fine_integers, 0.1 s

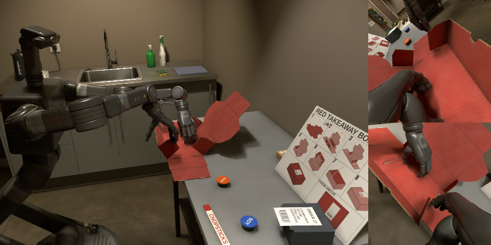R 513 -116 960, -24 -3 -97, 92 29 -24, 96, tips 15 -12 123, 21 103 125, 4 106 125, -13 106 121, -28 104 103. L 636 53 867, 0 0 -100, -16 99 0, 66, tips 15 -6 124, 21 -87 125, 3 -88 125, -12 -89 122, -28 -91 109. Base. Camera 475 -1257 1530, 11 91 -40, 99 -14 -3
51275,-11633,95950,-17499,-23782,2582,9600,1522,-1166,12289,2114,10298,12495,409,10555,12542,-1251,10611,12146,-2828,10356,10271,63639,5283,86729,-2560,31308,-58,6642,1463,-617,12418,2071,-8712,12524,347,-8806,12508,-1220,-8865,12158,-2756,-9076,10869,0,0,0

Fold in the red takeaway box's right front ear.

51955,-12818,97661,-15748,-25645,1927,9600,1522,-766,12389,2114,10298,12595,409,10155,12542,-1251,10311,12147,-2828,10156,10371,63395,5626,89758,-2970,31288,-39,6583,1506,-679,12450,2073,-8801,12523,379,-8754,12574,-1225,-8899,12157,-2753,-9077,10883,14,-4,2
